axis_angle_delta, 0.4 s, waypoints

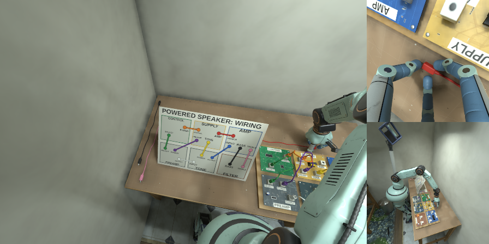R 482 -365 20, -4 -40 -92, 10 91 -40, 26, tips 0 -21 147, 17 10 146, -19 11 146. Base. Camera 37 224 754, 53 11 -84, 20 -98 0

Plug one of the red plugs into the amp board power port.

position: -0.2 0.0 -0.3; rotation: -0.51 -0.86 0.07 0.1; gripper: 1.8; thumb: 0.0 0.5 0.0; index: -0.3 -0.1 0.1; middle: 0.4 -0.2 0.0
base: 0.0 0.0 0.0
